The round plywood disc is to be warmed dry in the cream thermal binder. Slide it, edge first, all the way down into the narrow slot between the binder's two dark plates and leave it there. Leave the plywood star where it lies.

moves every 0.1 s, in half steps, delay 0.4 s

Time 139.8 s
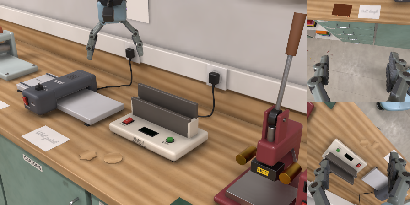C526 R470586500500600499400500498104e485511424 L274598556523580556579518442104e262583450

hold
R500504500 L500504500
R500516500e500518500 L500516500e500516500
R500532500e501526503 L501532498e500534500
R498546499e499540502 L499546497e498546499
R499554502e499558497 L500554500e500546496
R500552500e499556497 L500552500e499546497
R500546500e500548500 L500546500e500546500
R500544500e500546500 L498544499e500544500
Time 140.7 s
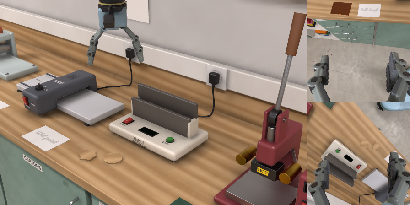C526 R470591500500600499400500498104e485514424 L274603556523580556579518442104e263586450

R497544501e499556497 L498546499e498544499
R497544501e499566497 L498544499e500544500
R500538500e500542500 L500536500e499542502
R500524500e501514506 L500522500e500534504
hold
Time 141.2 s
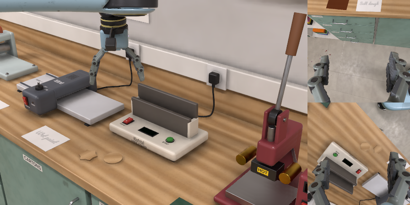C526 R470606500500600500400500498104e485531424 L274618556523580556579518442104e263601449

R498500499
hold
hold
hold
hold
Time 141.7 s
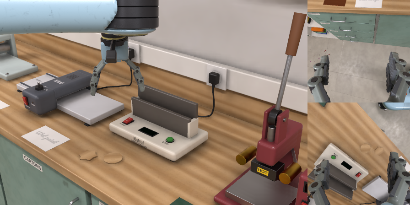C526 R470611500500600499400500498104e485537424 L274623556523580556579518442104e262608450

R502506501501494498500
R504518505504484498500
R506534509508474495500
R508550513512462493500
R507562514514452490500
R505570518516442486500
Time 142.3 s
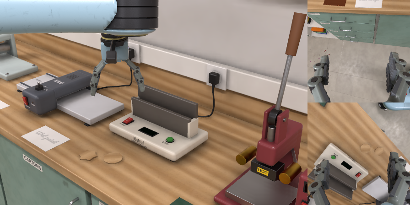C526 R470612500500600500400500496104e485537424 L274623556523580556579518442104e262608450

R501576520517436480500
R496580521518432476500
R490580520516428472500
R484578518513428468500
R477572516510432466500
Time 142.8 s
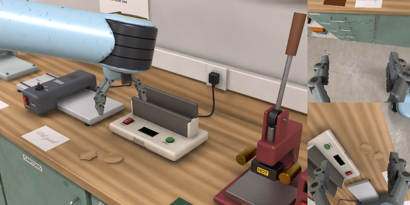C526 R472627504506599512412511455104e481559419 L274623556523580556579518442104e262608450

R474562514508436465500
R472552513506442466500
R471544508503452469500
R474534507501460472500
R478524505500470478500
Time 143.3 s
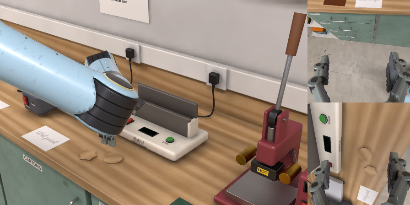C526 R469647509517594531461535415104e468584413 L274623556523580556579518442104e262608450

R483516504500480486500
R493508500502490494500
R498502499
hold
R500498500500500500500
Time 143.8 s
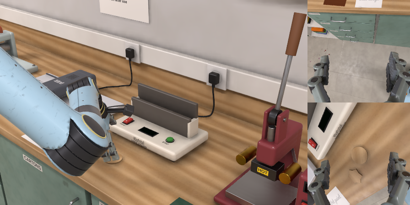C526 R462657511525588540505540409104e456597410 L274623556523580556579518442104e262608450

hold
R501502503497500501472
R503512509490500505500
R507520519481500511500
R508526524476500515500
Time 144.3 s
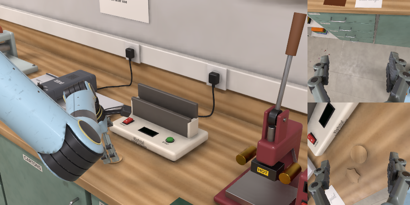C526 R462658511525587541508541409104e456597409 L274623556523580556579518442104e262608450

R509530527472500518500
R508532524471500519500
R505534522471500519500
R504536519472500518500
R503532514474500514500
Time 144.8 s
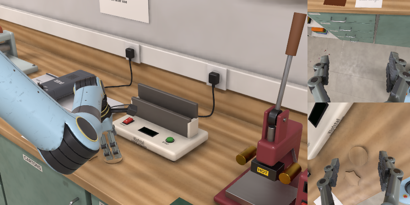C526 R464663516516595526505525403076e452600422 L274623556523580556579518442104e262608450

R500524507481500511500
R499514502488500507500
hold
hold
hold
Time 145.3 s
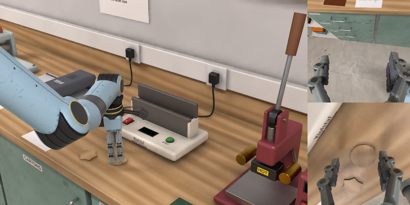C526 R465672520501600502503502400076e444600444 L274623556523580556579518442104e262608450

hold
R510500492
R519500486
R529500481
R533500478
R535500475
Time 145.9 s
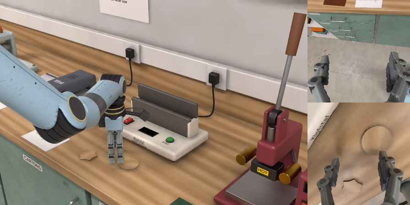C526 R465673520500600500503500400076e444600445 L274623556523580556579518442104e262608450

R532498476
R526498481
R518500488
R509500494
hold
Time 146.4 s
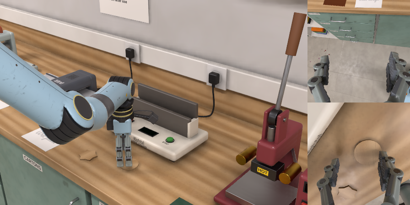C526 R472673515500600500503500400076e448598442 L274623556523580556579518442104e262608450

hold
R506508494
R513516492500500500495
R512518493
R504512498
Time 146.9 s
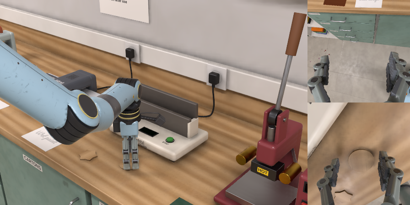C526 R476673513500600500503500400076e451597440 L274623556523580556579518442104e262608450

hold
hold
hold
R498502499500500500482
hold
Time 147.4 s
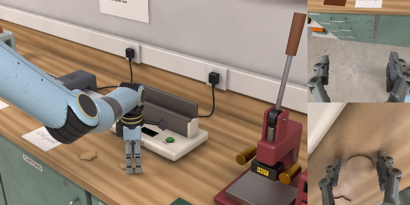C526 R478676511500600500503500400071e451597440 L274623556523580556579518442104e262608450

R500502500
hold
hold
hold
hold
hold
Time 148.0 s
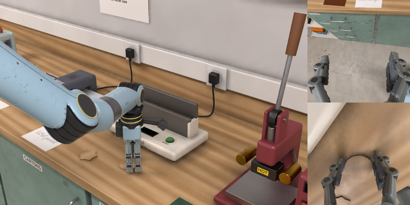C526 R478676511500600500503500400057e451597440 L274623556523580556579518442104e262608450

R502496501503498492500
R504484505504494483500
R506468506506488476500
R507456504508486469500
R507452504508486465500
R507450507510486466500
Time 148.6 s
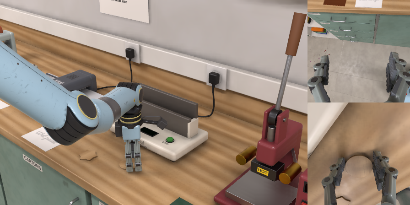C526 R478675512506600501505501400057e451598438 L274623556523580556579518442104e262608450

R507450512510486466500
R507450514513486465500
R506450516516486465500
R508450517516486465500
R509452520516486465500
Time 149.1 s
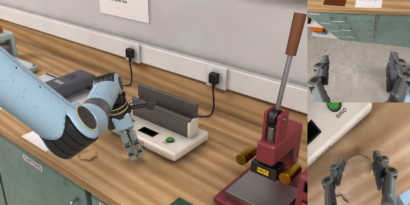C526 R480662514534593512519506402057e452600429 L274623556523580556579518442104e262608450

R509452523516486465500
R509454527516486465500
R509454530516486465500
R511456531516488465500
R510458533516488465500
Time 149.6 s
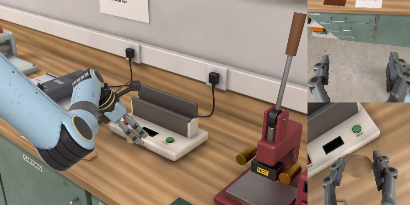C526 R482650519558576530534511407057e449602423 L274623556523580556579518442104e262608450

R512460536516488465500
R513464539516486465500
R515468543516486465500
R516472546516486465500
R519478548514486464500
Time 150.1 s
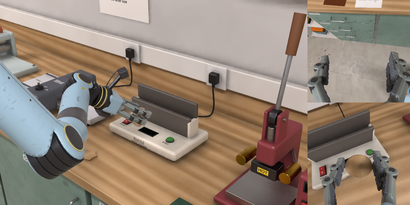C526 R485638528573550546548510413057e444606422 L274623556523580556579518442104e262608450

R521486549509484463500
R523492553507482464500
R527500553505480467500
R530510550501480469500
R528516545496480473500
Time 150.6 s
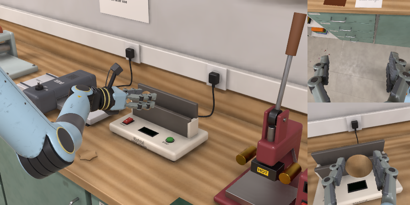C526 R490632540577519561561502421057e439608427 L274623556523580556579518442104e262608450

R522516533493484481500
R514512519494490491500
R507508507495496497500
hold
R501500498500500500500
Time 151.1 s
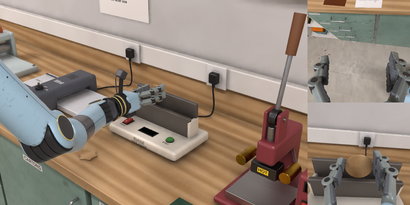C526 R496634552568500573572485433057e438606439 L274623556523580556579518442104e262608450

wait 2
R506500506
R510504511500502500500
R514508516500504500500
R512514515500506500500
R508518510
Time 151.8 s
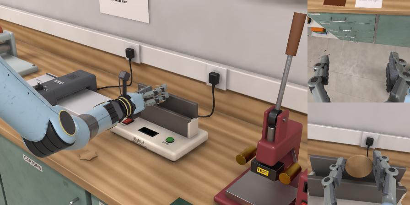C526 R498635553567500574573483434057e438605441 L274623556523580556579518442104e262608450

R505524503
R503524499
R500526500
R500526500
R498524499
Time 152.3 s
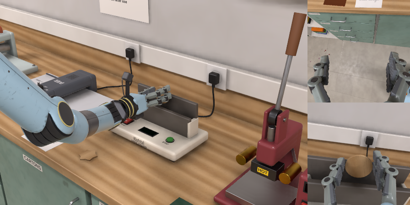C526 R500639557569500572571483432057e436602450 L274623556523580556579518442104e262608450

R498518499
R500512500
R499506502
hold
hold
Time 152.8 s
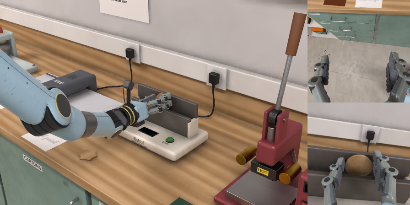C526 R500645556569500572571483432057e433600456 L274623556523580556579518442104e262608450

hold
R501498498500500500512
hold
hold
hold
